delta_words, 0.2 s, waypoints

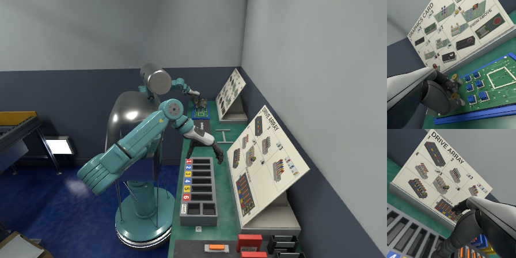R 25 460 558, 0 100 0, 98 0 -19, 96, tips 15 -12 123, 21 106 124, 4 106 125. L 9 642 1470, 12 99 5, -92 13 -36, 13, tips 17 -33 123, 24 -60 125, 5 -61 124. Base. Camera 701, -1 52 86, 100 3 0

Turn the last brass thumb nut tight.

R right 0t500500500i500500500 L away 1 cw 18 close 12t500481493i498509497m501507496
